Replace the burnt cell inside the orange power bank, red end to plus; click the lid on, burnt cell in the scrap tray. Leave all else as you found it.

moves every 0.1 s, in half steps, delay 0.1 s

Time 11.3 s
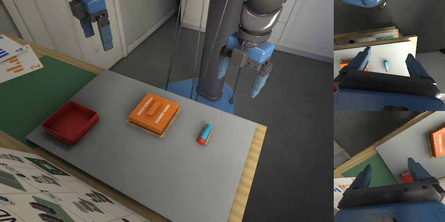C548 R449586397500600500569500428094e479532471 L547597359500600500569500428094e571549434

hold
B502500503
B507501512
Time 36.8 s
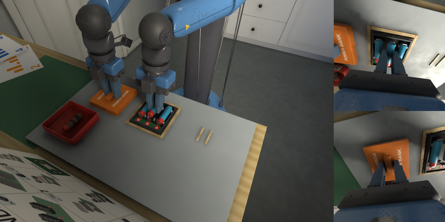C548 R458617372500600500588500453027e473547450 L491617356496600491588500453016e555545410

L500504500507500497500
L500504500507500497500
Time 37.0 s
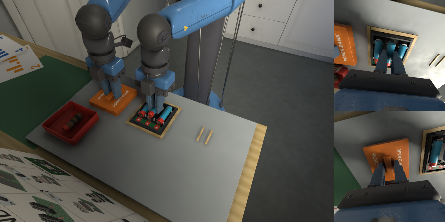C548 R458617372500600500588500453027e473547450 L491617356498600494588499453016e554544409

L500506500505500496500
L498512499
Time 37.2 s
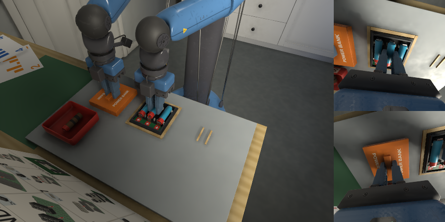C548 R458617372500600500588500453015e473547450 L491618356499600497588500453016e553544408

L500520500
L500528500
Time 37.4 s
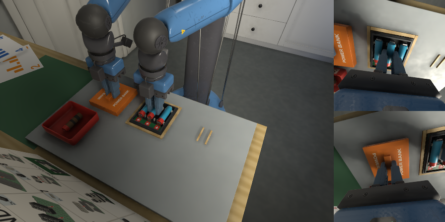C548 R458617372500600500588500453015e473547450 L491618356500600498588499453016e552543407

L503530500
L502526501
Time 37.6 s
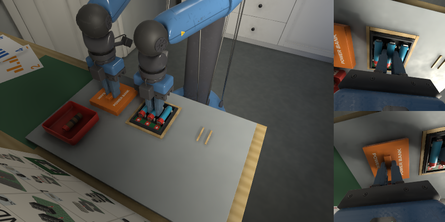C548 R458617372500600500588500453015e473547450 L491620356500600497588499453017e551543406

hold
L502524501503500500500
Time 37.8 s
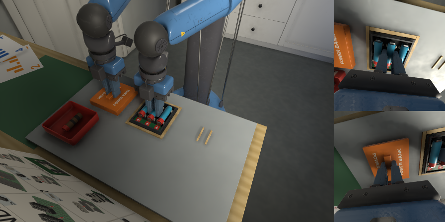C548 R458617373500600500588500453015e473547450 L491620356499600497588499453016e551543406

hold
hold
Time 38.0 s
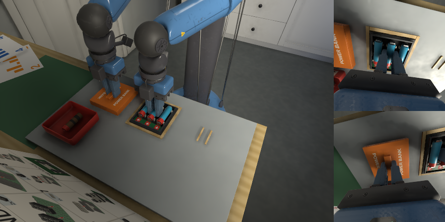C548 R458617373500600500588500453015e473547450 L491620356499600497588499453016e551543406

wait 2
R498502496
R497502493
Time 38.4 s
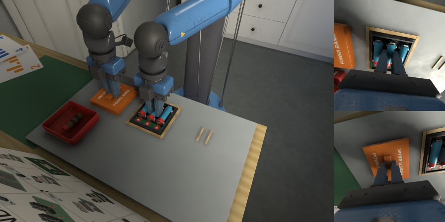C548 R458617373500600500588500453015e473547450 L491620356500600498588499453016e551543406

hold
R496502495
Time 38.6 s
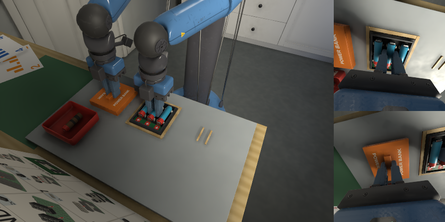C548 R458617372500600500588500453015e473547449 L491620356500600498588499453016e551543406

hold
hold
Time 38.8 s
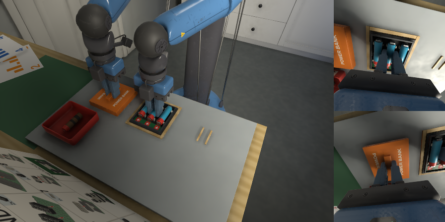C548 R458617372500600500588500453015e473547449 L491620356499600498588499453016e551543406

L502514501
L502506501500500500510
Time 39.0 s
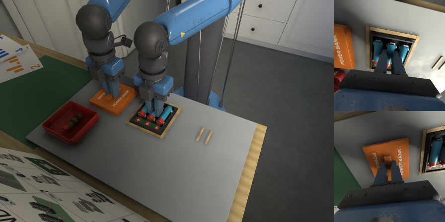C548 R458617372500600500588500453015e473547449 L491620356499600498588499453016e551543406

L502504501500500500505
hold
